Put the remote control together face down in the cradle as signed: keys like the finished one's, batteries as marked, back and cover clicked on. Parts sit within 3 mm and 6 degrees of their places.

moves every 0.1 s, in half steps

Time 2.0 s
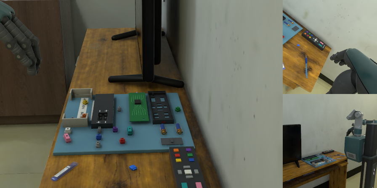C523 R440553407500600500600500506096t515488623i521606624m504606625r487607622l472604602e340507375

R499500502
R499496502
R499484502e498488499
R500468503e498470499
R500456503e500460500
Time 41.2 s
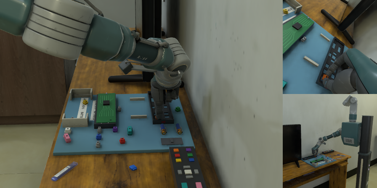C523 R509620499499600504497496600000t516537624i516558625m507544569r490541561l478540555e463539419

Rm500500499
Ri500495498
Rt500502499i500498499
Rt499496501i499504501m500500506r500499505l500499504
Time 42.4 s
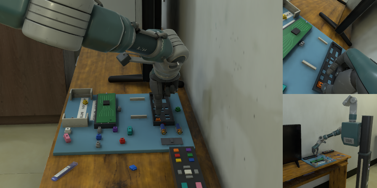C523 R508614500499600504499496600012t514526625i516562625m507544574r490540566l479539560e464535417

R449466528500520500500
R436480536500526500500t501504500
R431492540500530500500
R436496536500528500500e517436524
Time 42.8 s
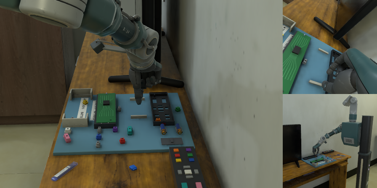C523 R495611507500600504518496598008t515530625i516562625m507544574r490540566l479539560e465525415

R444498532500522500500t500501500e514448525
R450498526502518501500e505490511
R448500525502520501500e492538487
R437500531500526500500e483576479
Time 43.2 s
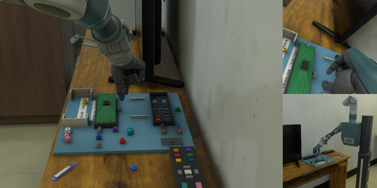C523 R485611512500600505532496595007t515531625i516562625m507544574r490540566l479539560e466522417

R423500541498534499500e481596492
R414498550500538497500e485594511
R415498553502540497500e490582535
R417504549501538498500
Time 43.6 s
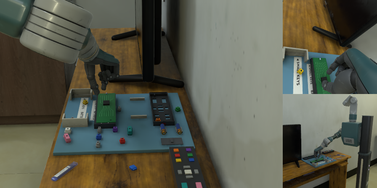C523 R467611522503600504555495583007t515531625i516562625m507544574r490540566l479539560e463540419

R425510545501534498500
R444518532501524498500
R466526518500514500500
R485522507500506500500
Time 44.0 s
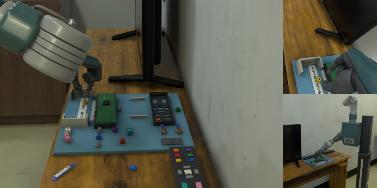C523 R457615528504600504567494574007t515531625i516562625m507544574r490540566l479539560e461552428

hold
hold
hold
R499516504498500499500
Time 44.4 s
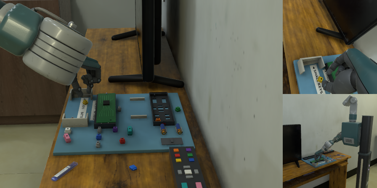C523 R457616528504600504567494574007t515531625i516562625m507544574r490540566l479539560e460553428

R500532507
R498536506
R498528503e498508503
hold
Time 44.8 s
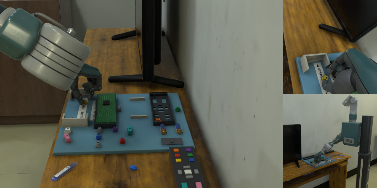C523 R457622529504600504567494574007t515531625i516562625m507544574r490540566l479539560e459556430

R497504500
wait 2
Rt500505499i500496500
hold
Rt500501500i500499500
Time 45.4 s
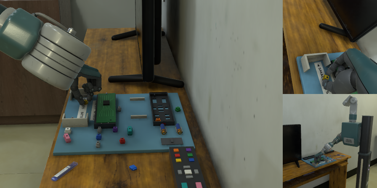C523 R457622529504600504567494574002t515534624i516560625m507544574r490540566l479539560e459556430

Rt500505499i500496499m500499499r500500498l500500499
Rt500501500i500498500m500499500r499500500l500499500
Rt500502499i500497499
Rt500503499i500496499m500500498r500500498l500500498
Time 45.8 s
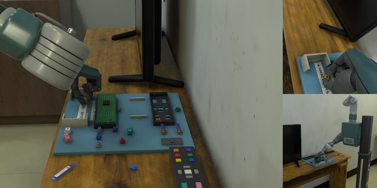C523 R457622529504600504567494574000t515536624i516558625m507543574r490540566l479539560e459556430

Ri501496499m500500497
R499498502t500504499m500500497r500500497l501500497
R499492502m500500497r500500497l501500497
R499490502m500500497
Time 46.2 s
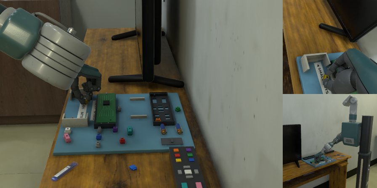C523 R457622529504600504567494574000t515536624i516557625m507543570r490540562l479539556e459556430

Rt501504499r500501498l500501498
Rm500500498
R497498500
hold
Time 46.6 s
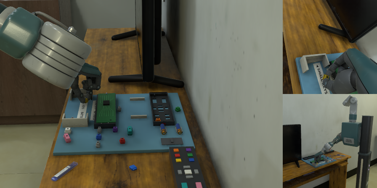C523 R457621529504600504567494574000t515536624i516557625m507544567r490541560l479540554e460556430

R497488500
R499472502
R507462497500496500500
R521464490500490500500
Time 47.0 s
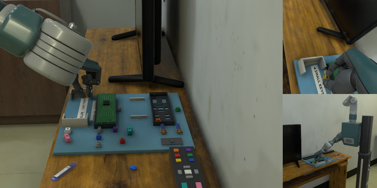C523 R458616528504600504567494574000t515536624i516557625m507544567r490541560l479540554e461553429

R541474483498480499500
R563484476498472499500e513440458
R575492469500470500500e511434459
R578498469500468500500e511432466
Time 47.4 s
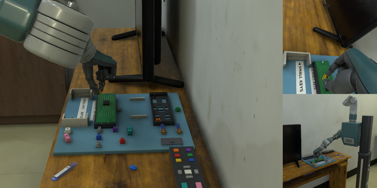C523 R470613524504600504553495585000t515536624i516557625m507544567r490541560l479540554e463542422

R575500469500468500500
R577498471500468500500
R568498472502470501500e521414512
R554498479500476500500
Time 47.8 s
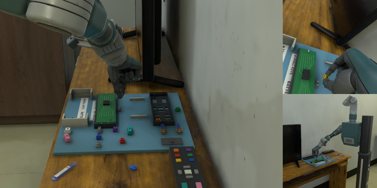C523 R486613517502600505533495594000t515536624i516557625m507544567r490541560l479540554e466527420

R544498482500482500500e515438528
R540500484500484500500e507472517
R549500483498482499500e496520492
R553502481498478499500e488562479
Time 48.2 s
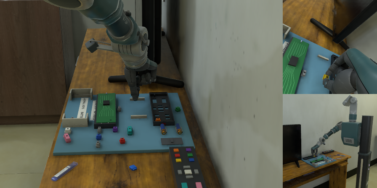C523 R496612513502600505520495598000t515536624i516557625m507544567r490541560l479540554e468521423

R553504476500476500500e485574482
R553510476502476501500e488566499
R547518482503478500500e492554511
R527528489501486498500
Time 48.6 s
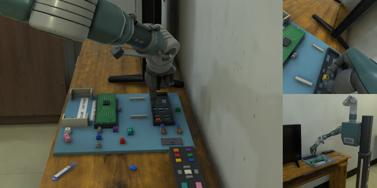C523 R508615509500600506504494600000t515536624i516557625m507544567r490541560l479540554e466534422

R509526497
R500514500
hold
hold
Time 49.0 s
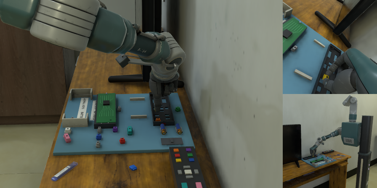C523 R509619508500600506502494600000t515536624i516557625m507544567r490541560l479540554e465537423

R498504499498504496500
R498510496496508495500
R495512497498506496500
R497514498500504497500
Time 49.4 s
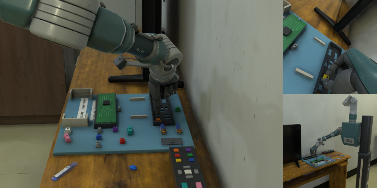C523 R509620507503600504505496600000t515536624i516557625m507544567r490541560l479540554e465536423

hold
hold
hold
hold
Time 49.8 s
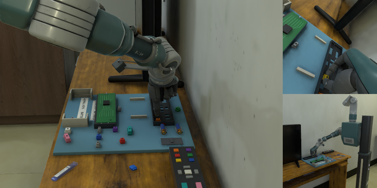C523 R509622507504600504506496600000t515536624i516557625m507544567r490541560l479540554e465537423

Rt501502500i500498500
Rt499500500i500499500
Rt500499500i500501500
Rt500498500i500502500
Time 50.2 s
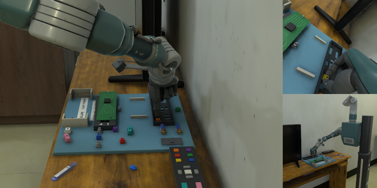C523 R509621507504600504506495600000t515535624i516558626m507543567r490541560l479540554e465537423

Rt500498500i500503500
Rt500498500
Ri499503500m500500502r500500502l500500502
Rt500498500m500500505l500499503
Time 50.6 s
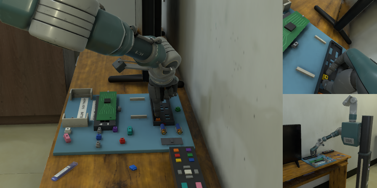C523 R509622507504600504506495600004t515533624i516561625m507543568r490541561l479540555e465537423

R496488502l500499504
R496468502m499500504r500500502
R487454498500496500500r500500502
R468456497500492500500m500500502r500500502l500500501
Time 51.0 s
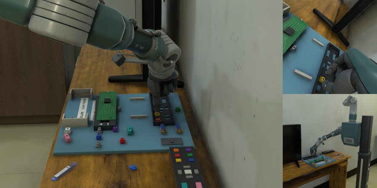C523 R508616507504600504505495600006t515532624i515562626m506543573r490541564l478539559e465534421

R443468494499486502500r500500502e495472472
R415480492499480502500e491478467
R399490491499476502500e488484465
R393496489499476502500e487492466
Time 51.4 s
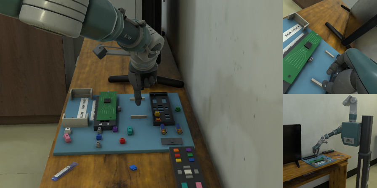C523 R493612505502600504493496600006t515532624i515562626m507543574r490540566l478539559e464528414

R395498490499474502500e488494472
R395500490499474504500e488496475
R395500490499476504500
R398500489499476502500
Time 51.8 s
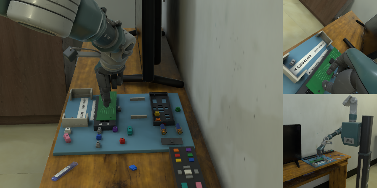C523 R471612503500600504475496597006t515532624i515562626m507543574r490541566l478539559e462527408

R405502490499476502500
R415506492499480502500e496502495
R436512494499484502500e500502503
R460518499499490502500
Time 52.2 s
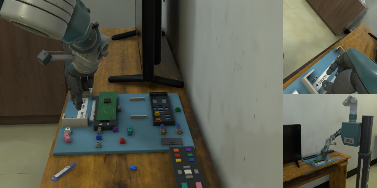C523 R454613501499600504461496592006t515532624i515562626m507543574r490541566l478539559e461527407

R481518499
hold
R497500500
hold
hold
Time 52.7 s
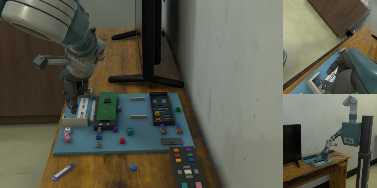C523 R452615500498600503459496591006t515532624i515562626m507543574r490541566l478539559e461528407

R498516503t500499500i500501500
R499532504
R498536503
R498526503
